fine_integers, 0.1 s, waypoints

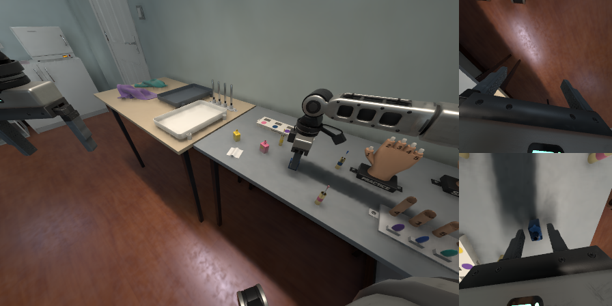R 433 -353 37, 0 0 -100, -71 70 0, 46. L 460 249 210, 0 0 -100, 17 99 0, 110. Base. Head -16 41. Camera 121 -23 407, 73 -21 -65, -27 -96 0
43297,-35258,3653,12144,-28953,-18,4600,45951,24921,20999,2620,31304,17,11000,0,0,0,-2782,7095

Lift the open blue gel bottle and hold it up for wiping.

43260,-35221,3432,12129,-28971,-17,4600,46003,24960,21022,2763,31290,8,11000,-9,-3,-2,-2765,7095
